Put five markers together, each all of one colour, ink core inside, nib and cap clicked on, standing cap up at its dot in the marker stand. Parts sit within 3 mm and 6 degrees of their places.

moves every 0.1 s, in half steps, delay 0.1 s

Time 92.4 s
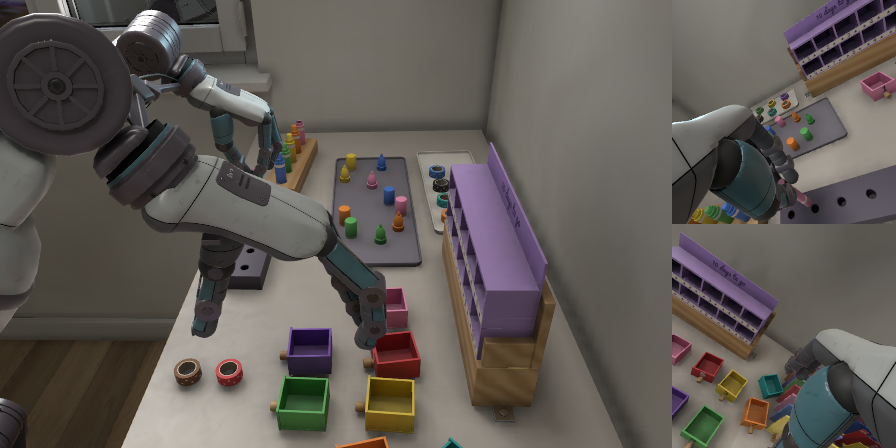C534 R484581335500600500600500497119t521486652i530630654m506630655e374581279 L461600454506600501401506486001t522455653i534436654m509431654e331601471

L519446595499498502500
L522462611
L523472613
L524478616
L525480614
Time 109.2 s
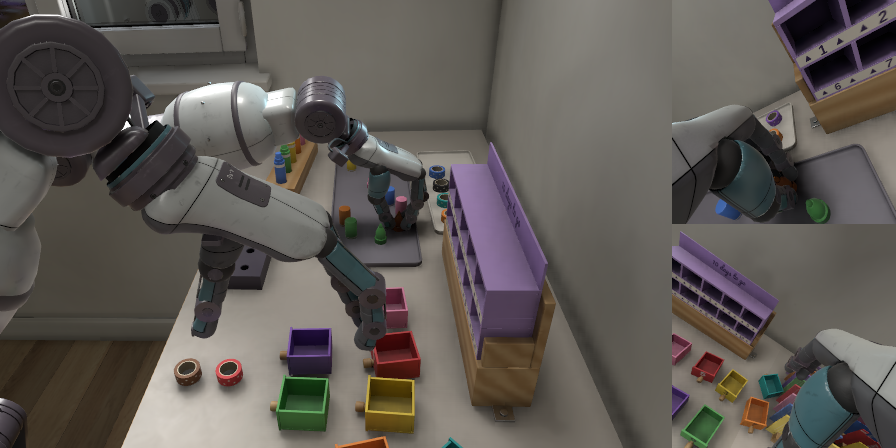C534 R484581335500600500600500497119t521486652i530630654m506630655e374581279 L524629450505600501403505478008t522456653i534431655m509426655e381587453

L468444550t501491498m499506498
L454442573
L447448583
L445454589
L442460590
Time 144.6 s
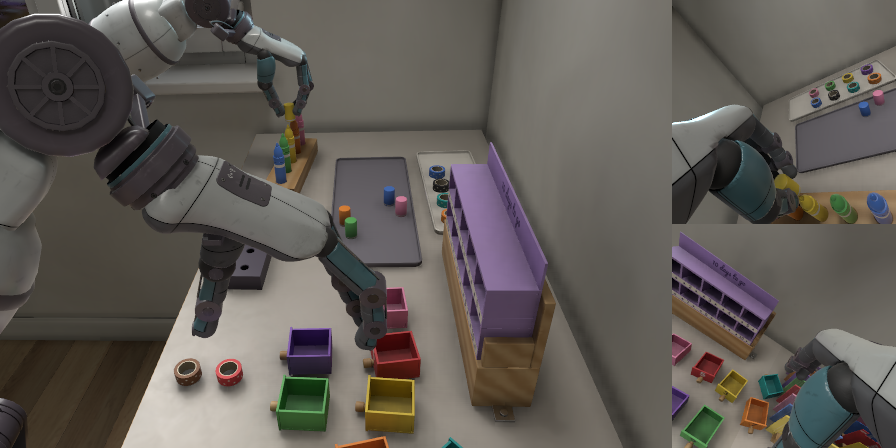C534 R484581335500600500600500497119t521486652i530630654m506630655e374581279 L473597512505600501404505473012t522461654i534428655m509428655e337583502

L493506496502500501500
L491514490504500501500
L491522490504500501500
L497526495504500499500
L500532500
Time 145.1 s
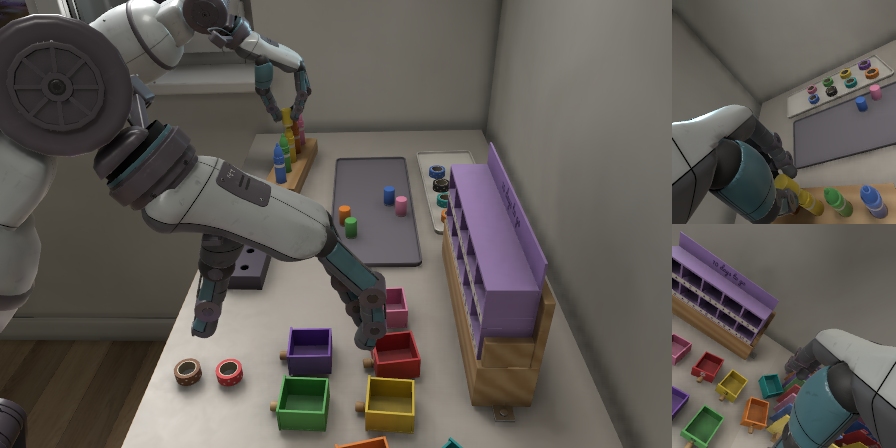C534 R484581335500600500600500497119t521486652i530630654m506630655e374581279 L471600511504600503404505473012t522461654i534428655m509428655e336584501

L500532500
L500524500
L500516500
hold
hold
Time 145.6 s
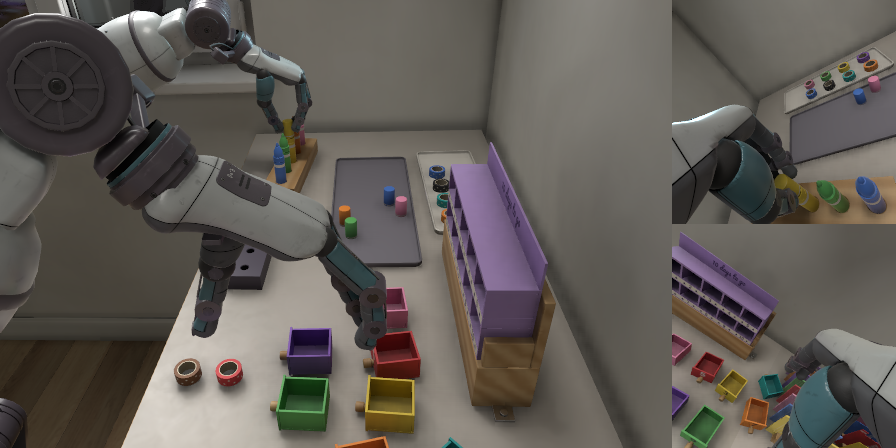C534 R484581335500600500600500497119t521486652i530630654m506630655e374581279 L472606511504600505404506473012t522461654i534428655m509428655e334585500

hold
Lt500493498i499503499m500505498
Lt500497499i500501499m500502499
Lt500501500i500499500m500499500
hold
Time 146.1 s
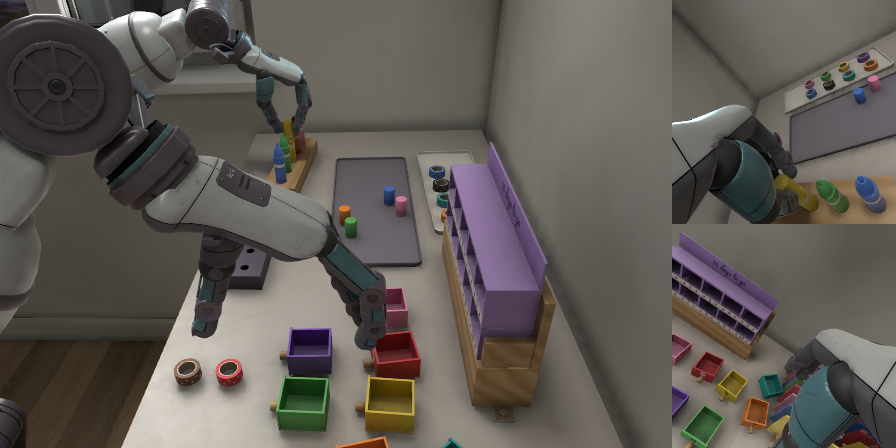C534 R484581335500600500600500497119t521486652i530630654m506630655e374581279 L472606511505600505404506473014t522462654i534428655m509428655e334585500

Li500499500m500499500
Lt500501500i500499500m500499500
Lt500503500i500497500m500497500
Lt500506500i500492500m500492500
Lt500504500i500493500m500493500
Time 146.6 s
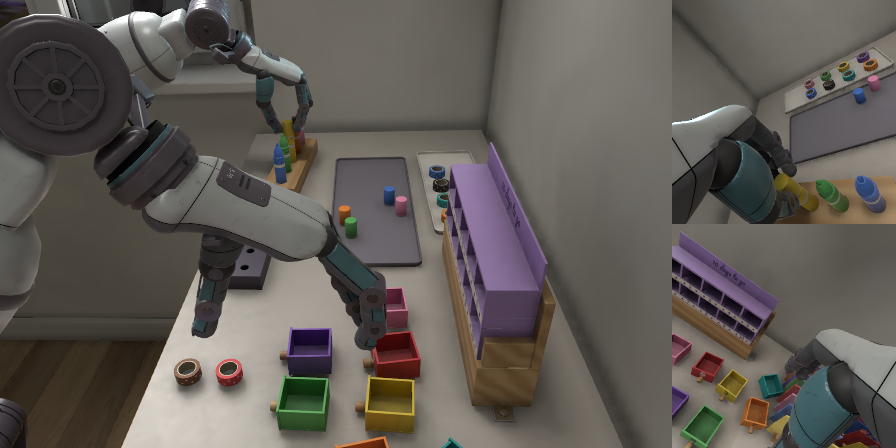C534 R484581335500600500600500497119t521486652i530630654m506630655e374581279 L472606511505600504404506473019t522464654i534424655m509424655e334585500

Lt500501499i500496499m500496499
L501498498t500498499
L501480498t500498500i499501500
L500462500i499500500m500502500
L498460499t500496500i500504500m500505500
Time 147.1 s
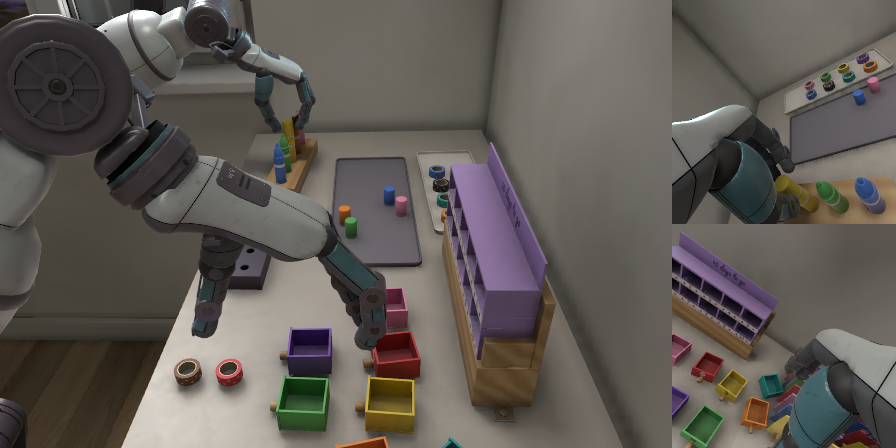C534 R484581335500600500600500497119t521486652i530630654m506630655e374581279 L472604511505600505404506473026t522465653i534419654m509419654e334585500

L496474499t500495500i500504500
Lt500495500i500504500m500505500
L500494500t500496500i500504500m500505500
Lt500496500i500504500m500505500
Lt499496500i500504500m500505500
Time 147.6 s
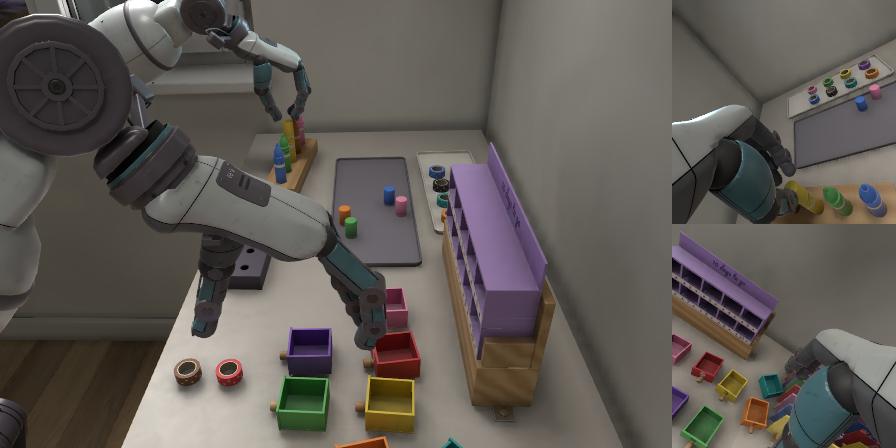C534 R484581335500600500600500497119t521486652i530630654m506630655e374581279 L471599511505600504404506473013t522459653i534425654m509427655e335584501

Lt499496500i500504500m500505500
L500502500t500495500i500504500m500505500
L500506500t500495500i500505500m500505500
L500512500t500495500i500505500
L500520500t500495500i500505500
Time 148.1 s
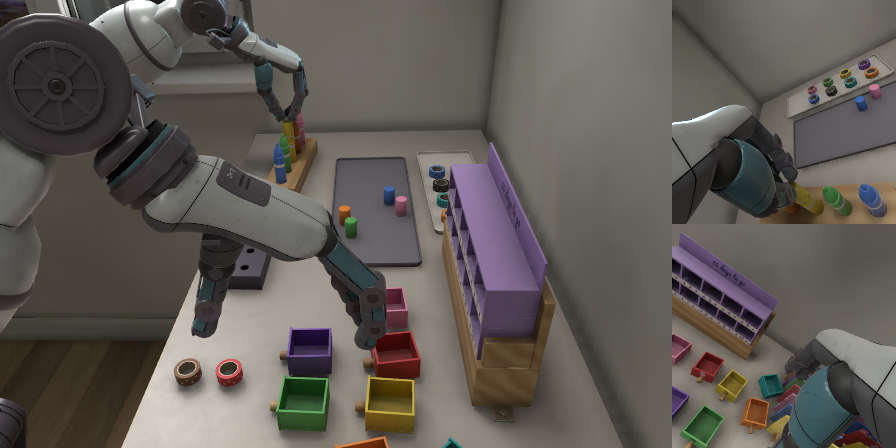C534 R484581335500600500600500497119t521486652i530630654m506630655e374581279 L471600511505600504404506473000t521452653i534432655m509435655e335584501

L500526500t500495498i499502499m499503498
L498534499t501486495i498506497m499506497
L498540499t503478491i498509496m499509496
L500538500t503477491i498510496m499511496
hold
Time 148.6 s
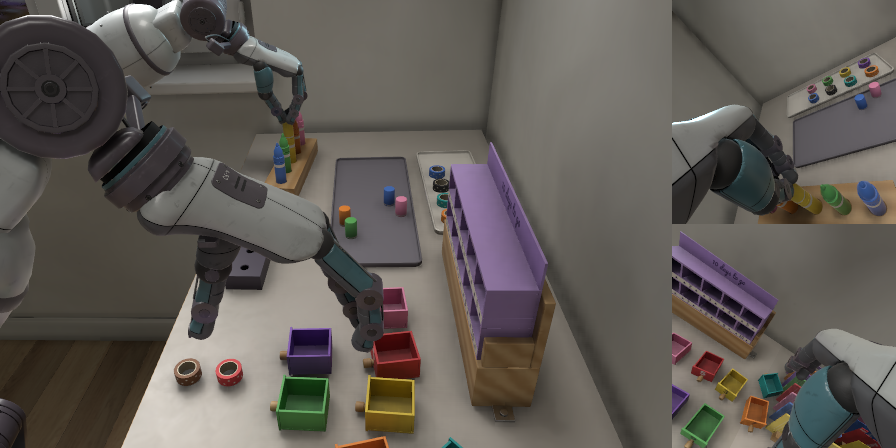C534 R484581334500600500600500497119t521486652i530630654m506630655e374581279 L471602511506600505404507473000t521447652i533436654m509438652e334585500

hold
hold
hold
hold
hold
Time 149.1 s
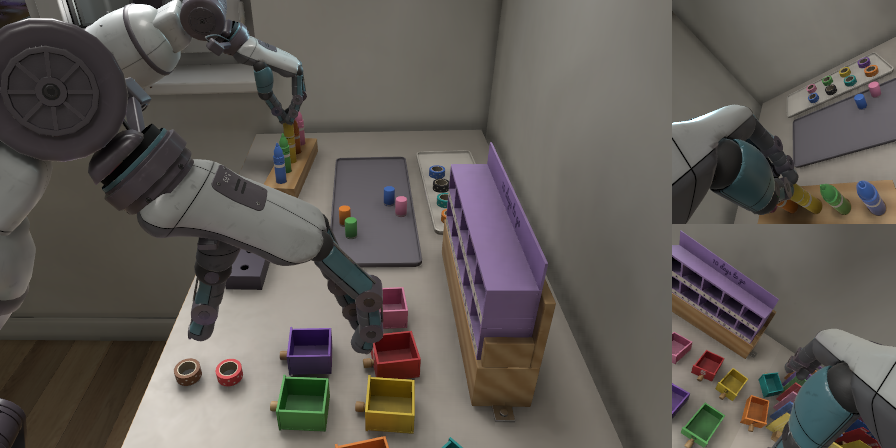C534 R484581334500600500600500497119t521486652i530630654m506630655e374581279 L471602511505600505404507473000t521446652i533436654m509439652e334585500

hold
L501510503t502484494i498506498m499506498
L504488499t501499499i500496500m500494501
L520488490t500517501i501485501m501481502
L537496477t499523502i501482501m501478502
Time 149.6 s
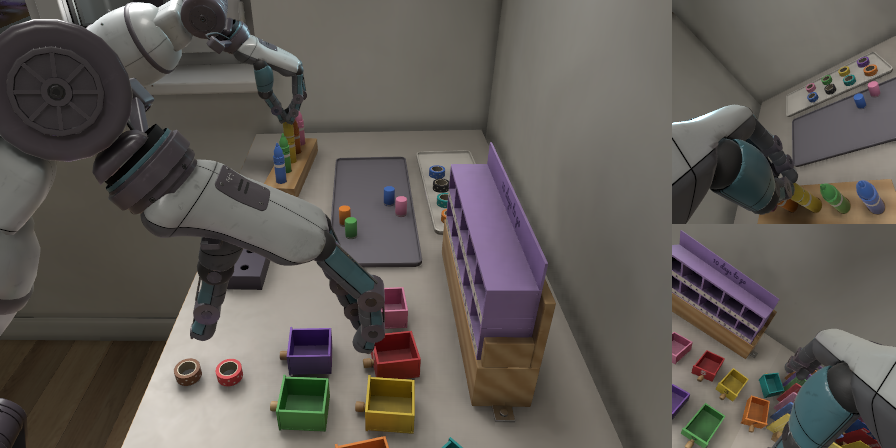C534 R484581335500600500600500497119t521486652i530630654m506630655e374582279 L471601510504600505404505473000t522447652i533433654m509436653e335584501

L557514456498498499500i500485500m500482501
L575524441i500492500
L589530431t500503500m500497500
L593532432500500500500
L593534432
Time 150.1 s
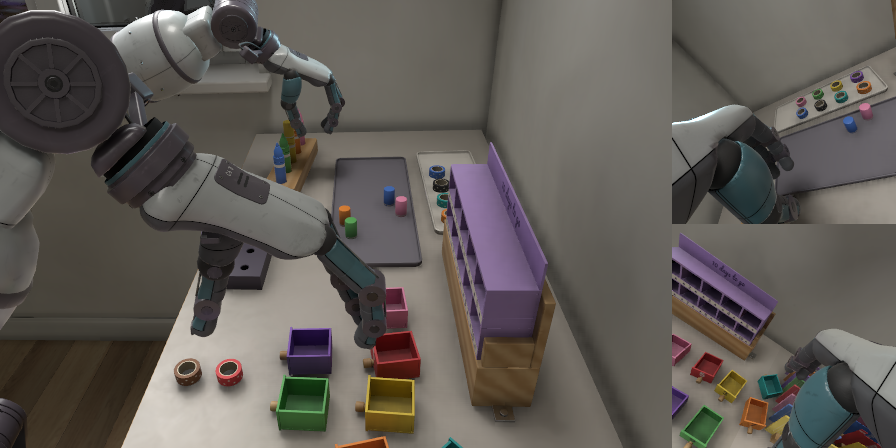C534 R484580334500600500600500497119t521486652i530630654m506630655e374581279 L489604498504600503404505472033t521469654i534415655m509415654e349586494

L593532432498498499500
L591530431
L591530431
L582530437498500499500
L574528445
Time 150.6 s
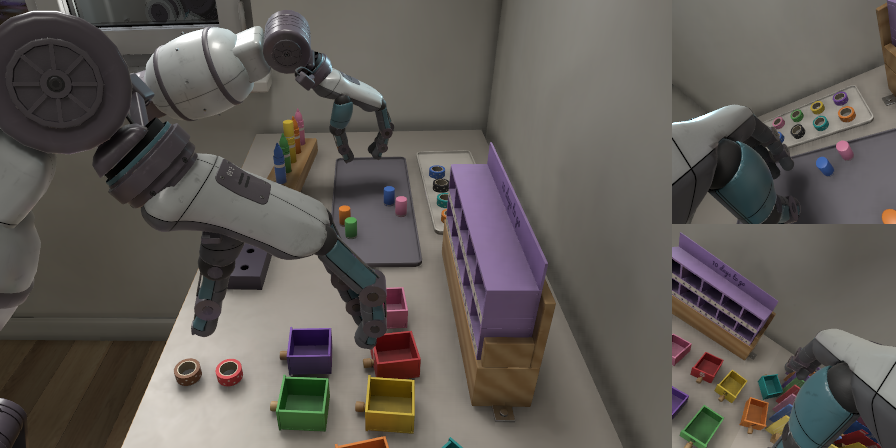C534 R484581335500600500600500497119t521486652i530630654m506630655e374581279 L512611481504600502404504471034t521469654i534415655m509415654e370584480

L554520459
L537514472
L517508487
hold
hold
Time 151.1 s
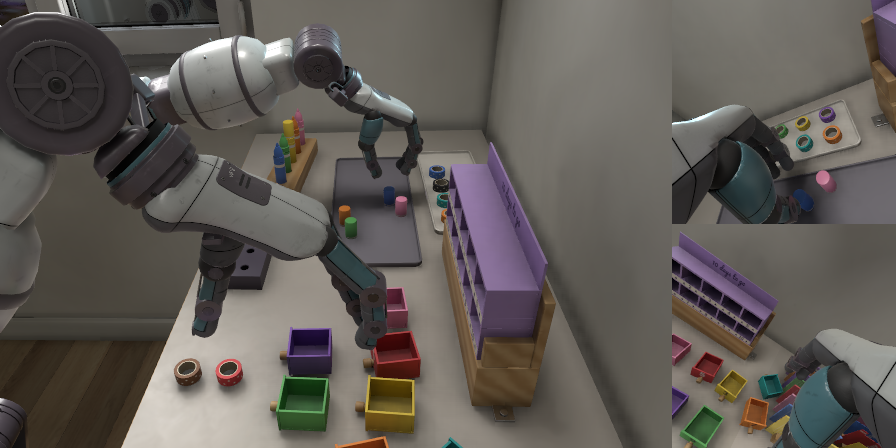C534 R484581335500600500600500497119t521486652i530630654m506630655e374581279 L523615473504600501404504471034t521469654i534415655m509415654e382581471

hold
L497502501500498500500
L499504502t500497500i500502500m500502500
L498516499i500501500m499500500
L498528499t500494499i500502500m500502500
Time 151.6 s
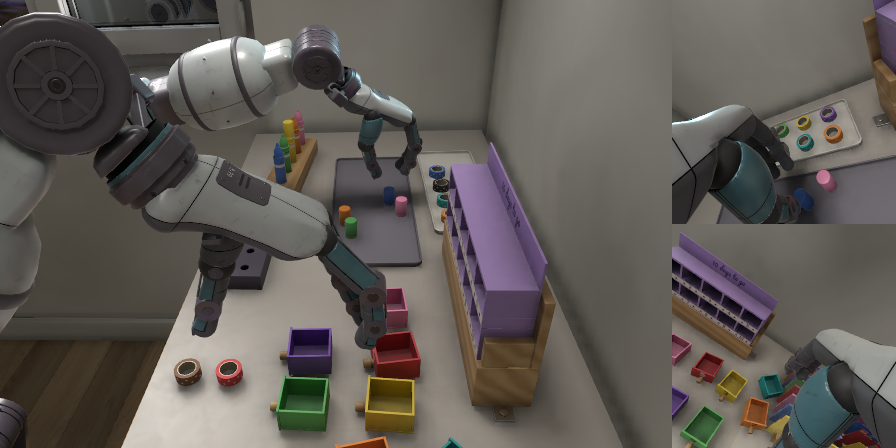C534 R484581335500600500600500497119t521486652i530630654m506630655e374581279 L522615474504600501405504470031t521467654i534416655m509415654e381582471

L498544499t500499500
L500550500t500499500m500501500
L500548500t500495499i499503499m500502499
L499540497t500499500i500503500m500503500
L498526499t500496500i500504500m500504500
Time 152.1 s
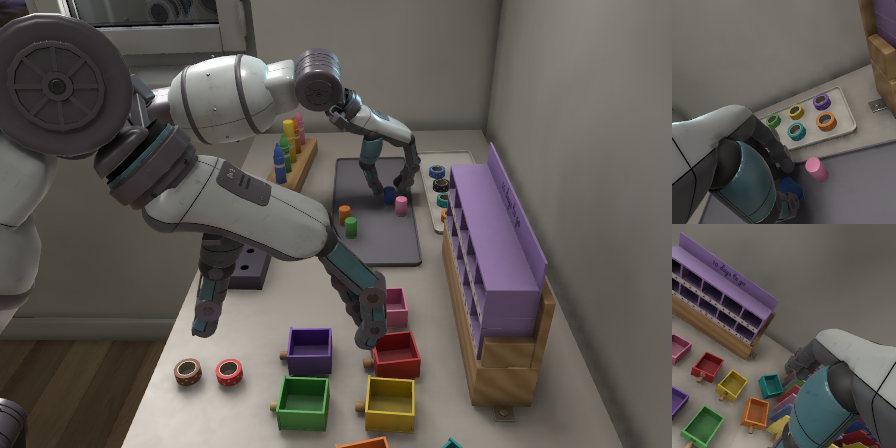C534 R484581335500600500600500497119t521486652i530630654m506630655e374581279 L522625474504600501405504470024t521462653i533419654m509418654e380583469

L498518499i500503500m500504500
Lt500496500i500504500m500504500
L500504500t500496500i500504500m500504500
Lt500496500i500504500m500504500
Lt500500499i500499500m500499500
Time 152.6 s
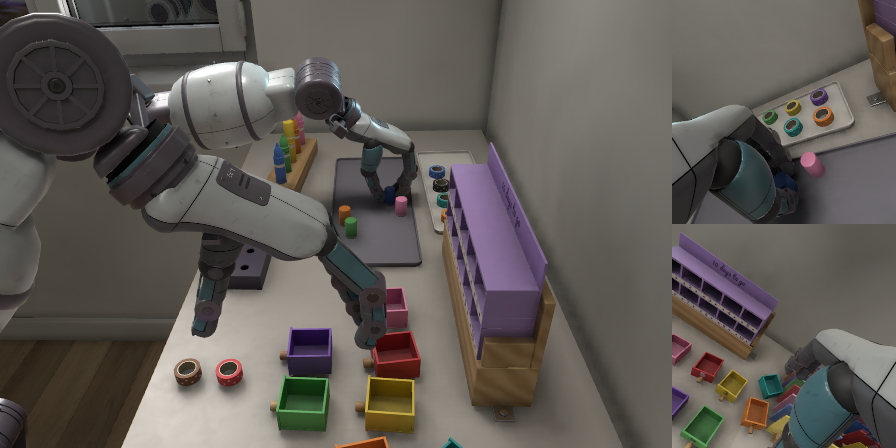C534 R484581335500600500600500497119t521486652i530630654m506630655e374581279 L522628474504600501405504470015t521459653i534424655m509423654e380584469

Lt500496498i500501499m500501499
Lt501491497i499503498m500503498
Lt501489497i499506498m500505498
L497490501i499505499
L491472503
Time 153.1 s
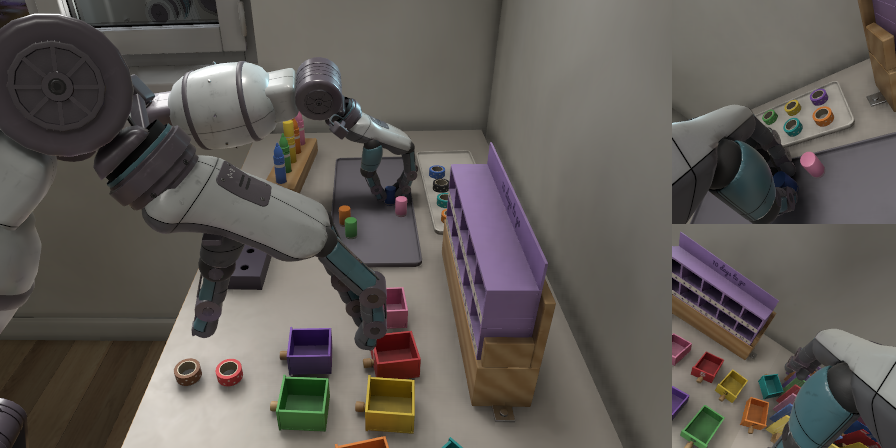C534 R484581335500600500600500497119t521486652i530630654m506630655e374581279 L522628474504600501405504470013t522457652i534425654m509424654e380584469

L472450509
L444436517
L420430526
L408430530
L403432531
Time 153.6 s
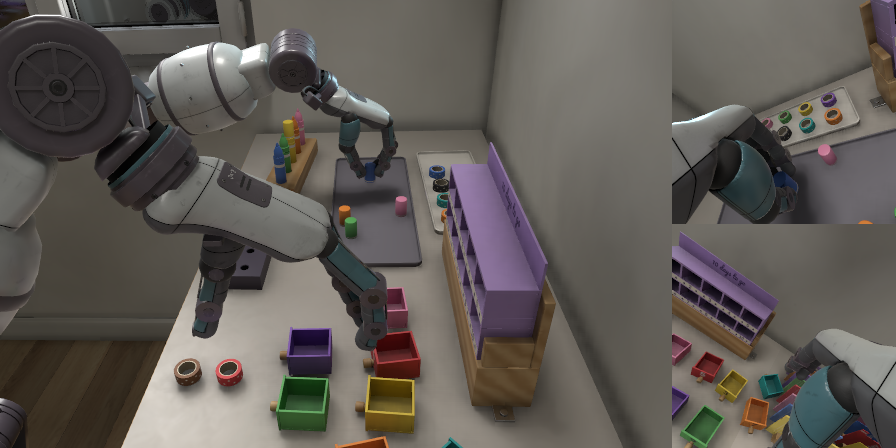C534 R484581335500600500600500497119t521486652i530630654m506630655e374581279 L510615477505600502405505470012t522457652i534425654m509424654e372586474

L401438532
L396444533
L394448534
L396456534
L402468533
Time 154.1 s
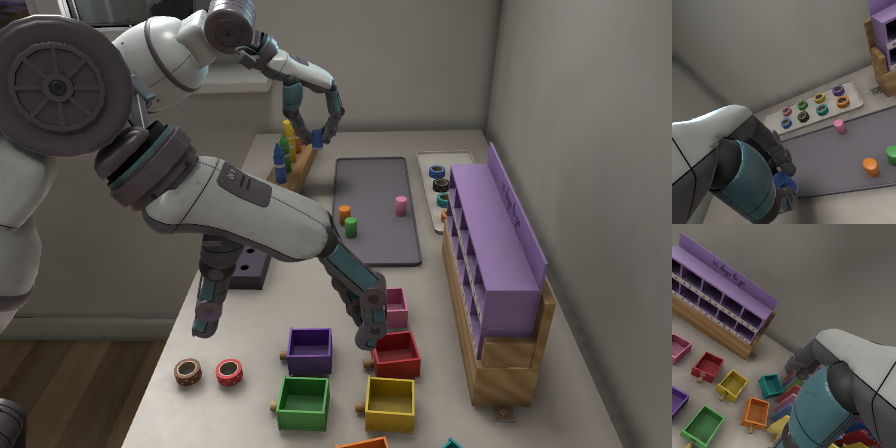C534 R484581335500600500600500497119t521486652i530630654m506630655e374581279 L485600485505600502405505470012t522457652i534425654m509424654e352589486

L420484526
L443496519
L467502510
L485502506
hold
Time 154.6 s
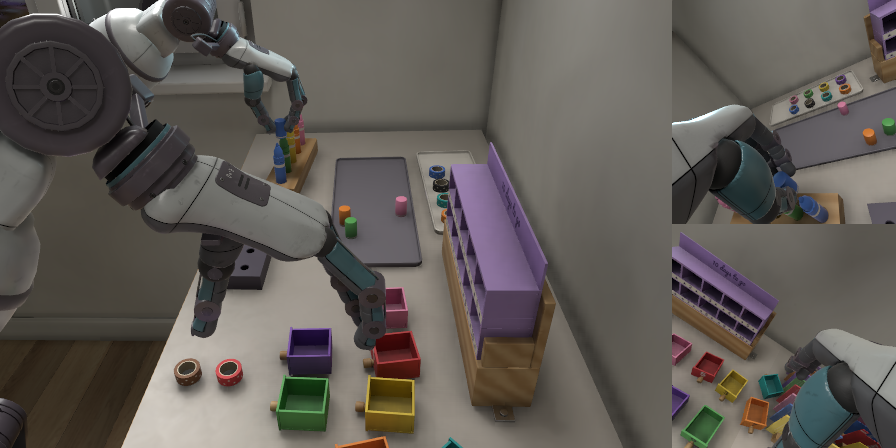C534 R484581335500600500600500497119t521486652i530630654m506630655e374581279 L469597490505600502405505470012t522457652i534425654m509424654e337590492

hold
L500502500
L498502499
L492508493501500498500
L485514489
L487522489499500496500
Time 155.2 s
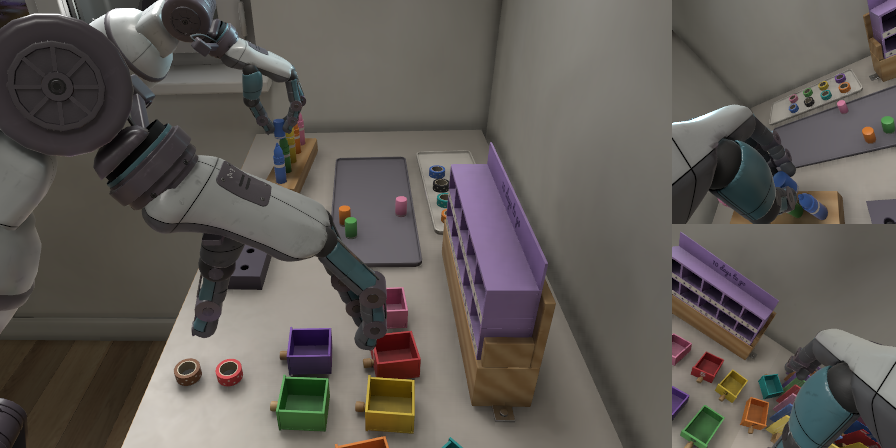C534 R484581335500600500600500497119t521486652i530630654m506630655e374581279 L469598489505600502405505470012t522457652i534425654m509424654e336590492

L495526496
L498532499
L500532500
L500524500
L500516500
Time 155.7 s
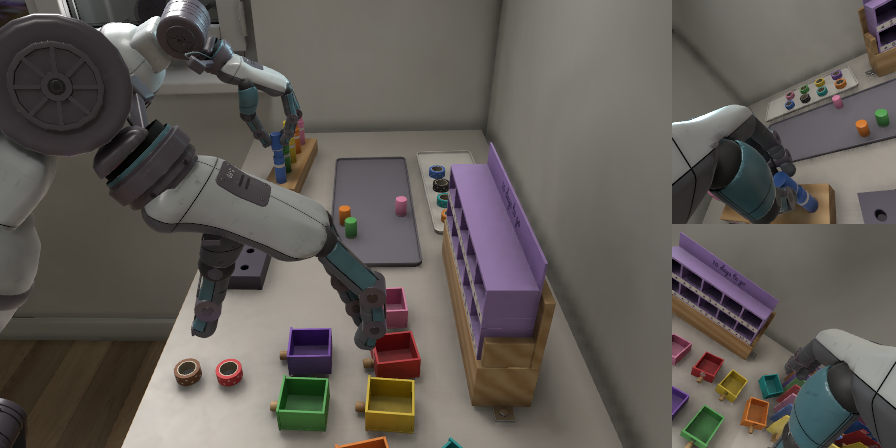C534 R484581335500600500600500497119t521486652i530630654m506630655e374581279 L467604488506600501405507470012t522457652i534425654m509424654e331592489

L500506500
hold
hold
Lt500494498i499503499
Lt500498500i500501500m500501500
Lt500501500i500499500m500499500
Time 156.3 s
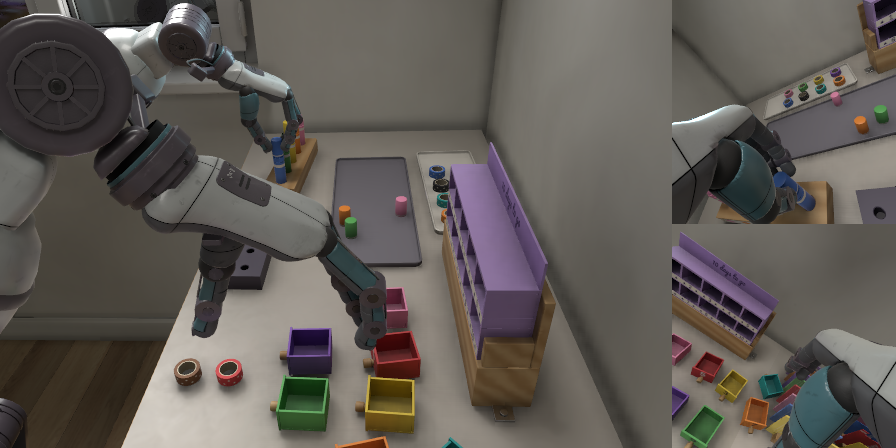C534 R484581335500600500600500497119t521486652i530630654m506630655e374581279 L467606488506600501405507470013t522457652i533425654m509424654e330593489

hold
Li500499500m500499500
Lt500501500i500499500m500499500
Lt500502500i500497500m500497500
Lt500502500
Lt500502500
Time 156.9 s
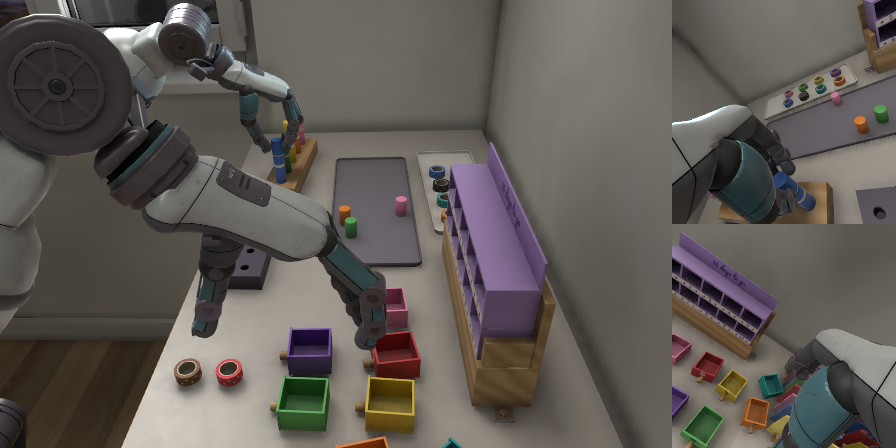C534 R484581335500600500600500497119t521486652i530630654m506630655e374581279 L467606488506600501405507470018t521460653i534422654m509421654e330593489

Lt500503500
L500498500
L500480500t500502500
L500462500t500500501i500501500m500501500
L504460501t500497500i500504500m500504500
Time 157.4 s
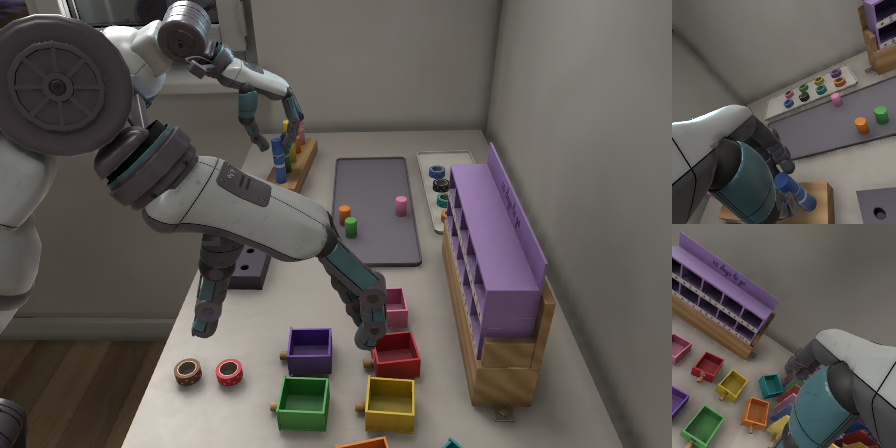C534 R484581335500600500600500497119t521486652i530630654m506630655e374581279 L467604488507600501405507470023t521463653i534420654m509419654e331592489

L504474501t500496500
Lt500495500i500504500m500504500
Li500504500m500504500
L500500500t500497500i500504500m500504500
Lt500496500i500505500m500504500
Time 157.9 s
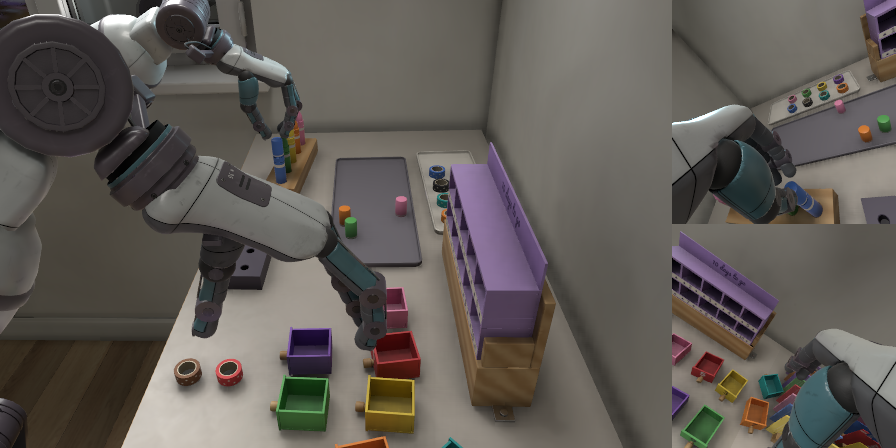C534 R484581335500600500600500497119t521486652i530630654m506630655e374581279 L467599488506600501405507470012t521458653i534426654m509426654e333591490

L500500500t500496500i500505500m500504500
L500504500t500496500i500505500m500504500
L500508500t500496500i500505500m500504500
L500512500t500496500i500504500m500504500
L500518500t500496500m500505500
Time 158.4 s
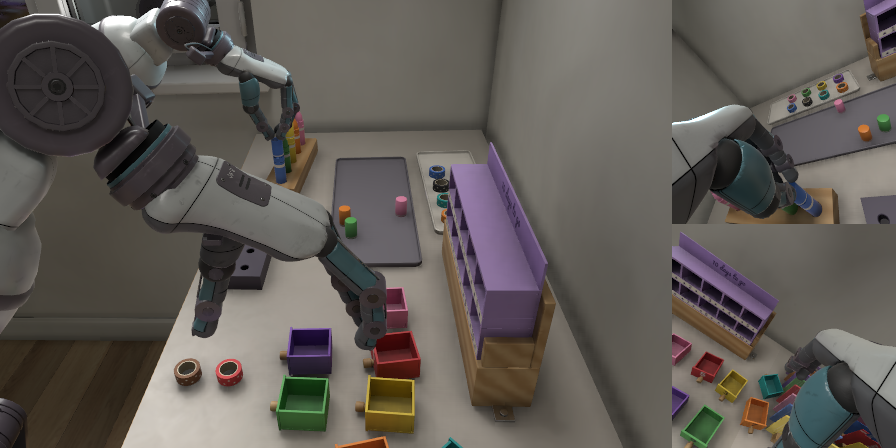C534 R484581335500600500600500497119t521486652i530630654m506630655e374581279 L467600488506600501405507470000t522452653i534434655m509432654e333591490

L500526500t500497499i499502499m500501500
L498534499t501489496i498506498m499504498
L498542499t502480492i498510496m499507496
Lt503478492i498511496m499508497
L502538501t503480492
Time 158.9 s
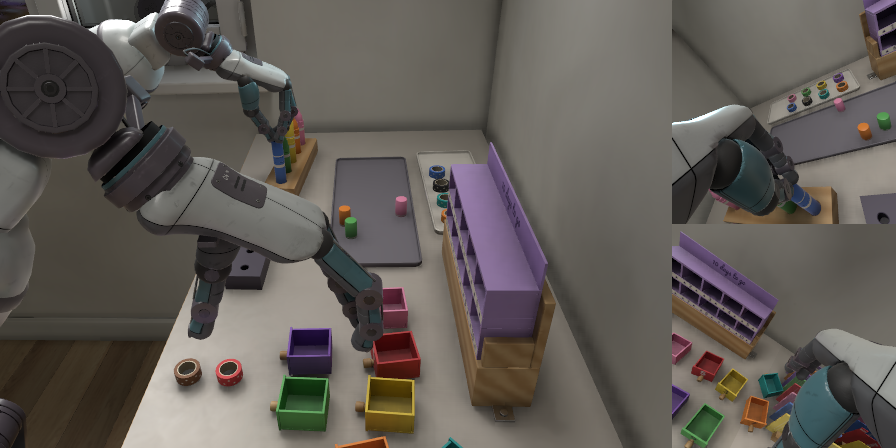C534 R484581334500600500600500497119t521486652i530630654m506630655e374581279 L467602488508600502405508470000t521447652i534436654m509436652e332592490

hold
hold
hold
L504510501t503485494i497507497m500505498
L505488497t502500499i499496500m500495501
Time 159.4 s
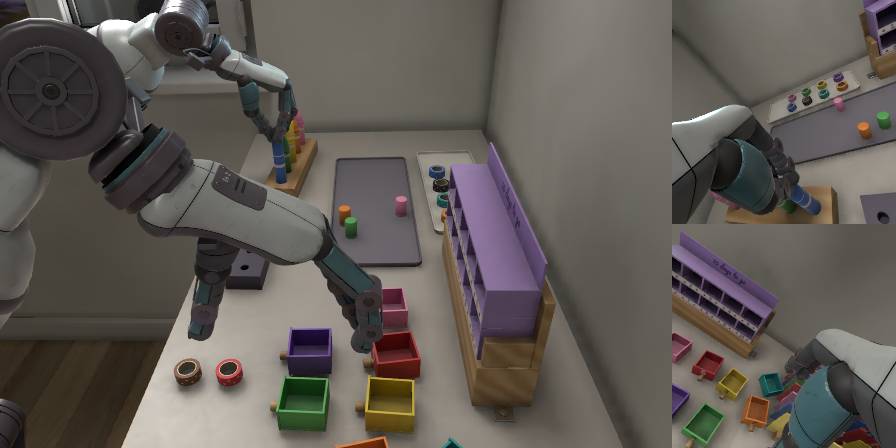C534 R484581334500600500600500497119t521486652i530630654m506630655e374581279 L467602488507600502405508470000t521446652i534438654m508436652e332592490

L516488489500502500500t501517501i500483500m501483502
L525496475t500523502i501482501m500480502
L537512451500504500500i500483501
L551522435
L564528424499504502500
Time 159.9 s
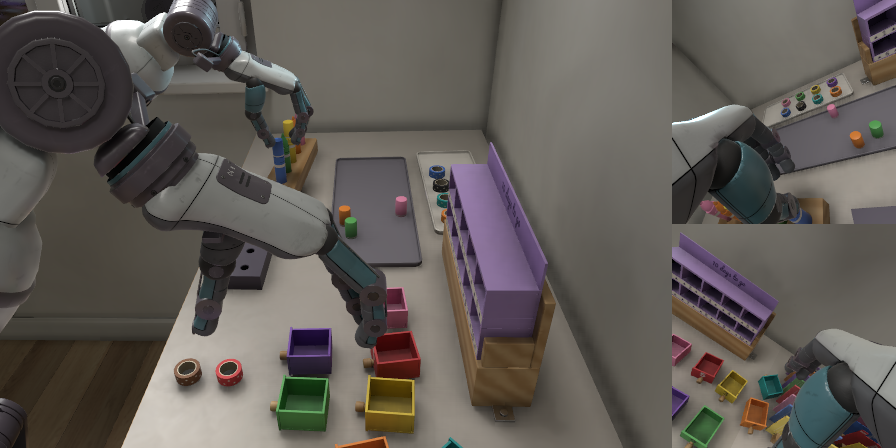C534 R484581335500600500600500497119t521486652i530630654m506630655e374581279 L473602482506600502404507472031t521468653i534417655m509416654e337592488

L567532421499504502500
L567532421500506500500
L565532421500504500500
L562532422500504500500
L562530422500504500500
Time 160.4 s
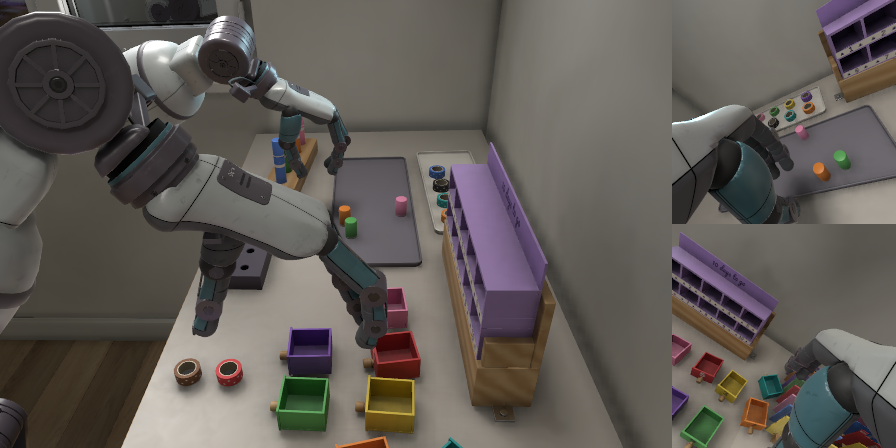C534 R484581335500600500600500497119t521486652i530630654m506630655e374581279 L489609462505600501403505475034t521469653i533415655m509415654e352594476

L557528431500504500500
L550524441500504500500
L535520459500504500500
L522512472
L509506486
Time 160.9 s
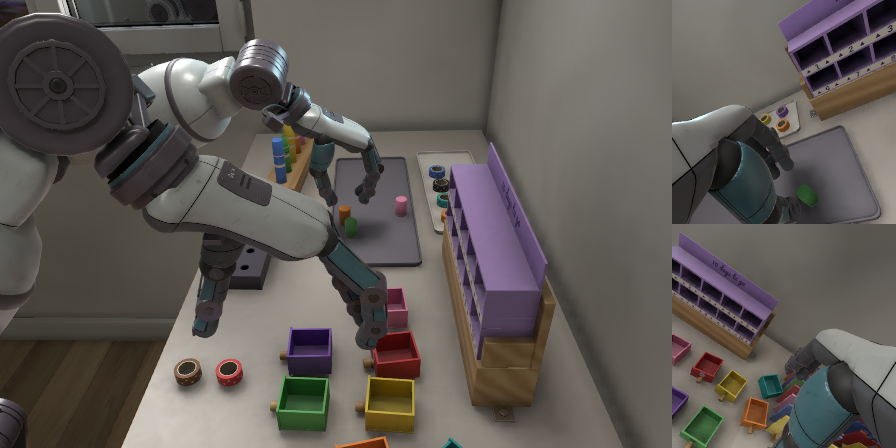C534 R485581335500600500600500497119t521486652i530630654m506630655e374581279 L502615448504600501402504479034t521469653i533415655m509415654e365593465

hold
hold
L500514500t500496500i500504500m500501501
L500530500t500497499i500502499m501500500
L499546497t501494499i500504499m500502499
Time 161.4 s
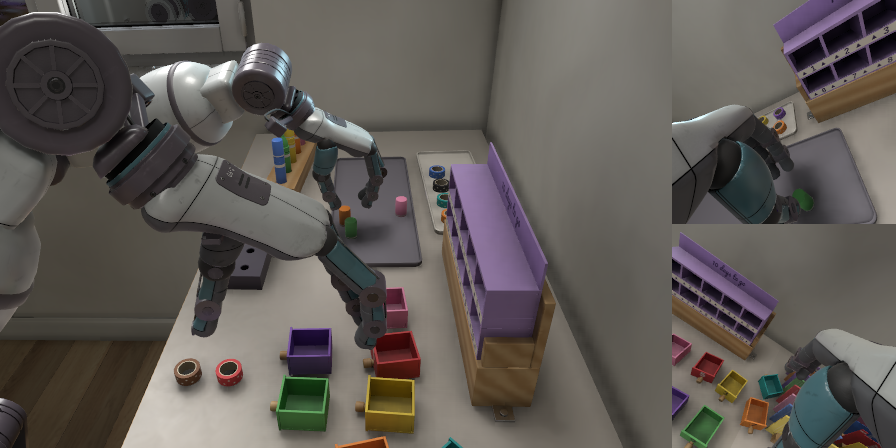C534 R484581335500600500600500497119t521486652i530630654m506630655e374581279 L503616446504600501402505479031t521468653i533417655m509415655e366593464

L498550499t500499500i500501500m500502500
L498548499m500501500
L498540499t500496499i500502499m500503499
L501528498t500498500i500503500m500502500
L500516500t500497500i500504500m500504500
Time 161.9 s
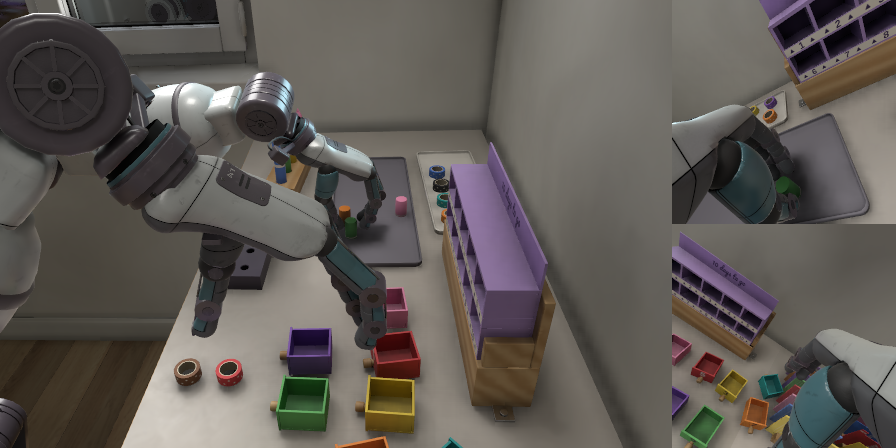C534 R484581335500600500600500497119t521486652i530630654m506630655e374581279 L503627446504600501402505479024t521463653i533420654m509418654e363595462

Lt500498501m500504501
Lt500497500i500505500m500504500
Lt500496500i500504500m500505500
Lt500496500i500505500m500505500
Lt500501500i500505500m501500500
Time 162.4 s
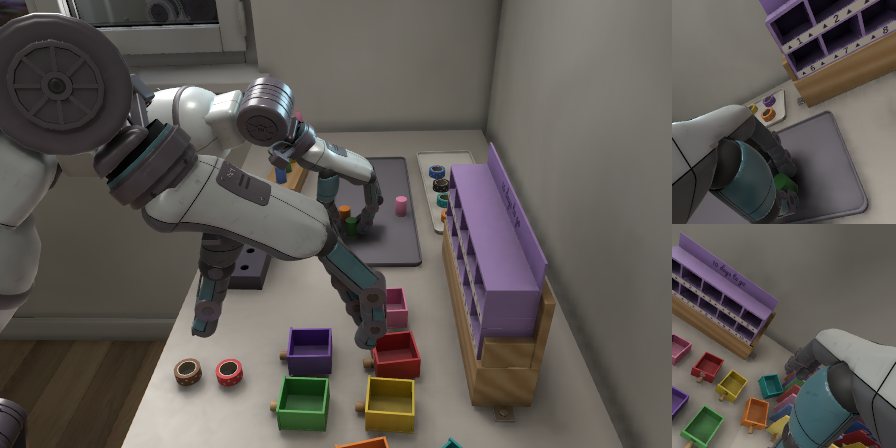C534 R484581335500600500600500497119t521486652i530630654m506630655e374581279 L503628446505600501402505479015t522460653i533426655m509424655e363595462

Lt500499500i500501500m500501500
Lt500493498i500501499m500503498
Lt501489497i500502499m499505498
Lt501492498
L499490502t501492498i499503499
